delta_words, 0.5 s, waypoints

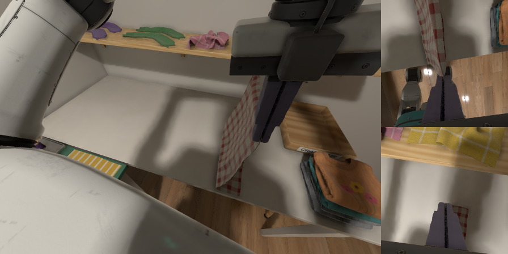R 215 186 402, -19 93 33, 94 26 -21, 2. L 130 185 144, 13 99 -7, 95 -14 -28, 2. Base. Head 24 49. Camera 1280, 0 76 65, 100 0 0

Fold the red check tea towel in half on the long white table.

R right 10 up 55 tipaway 0 close 1 L right 10 up 55 tipnear 1 tipright 2 close 2 B500500500
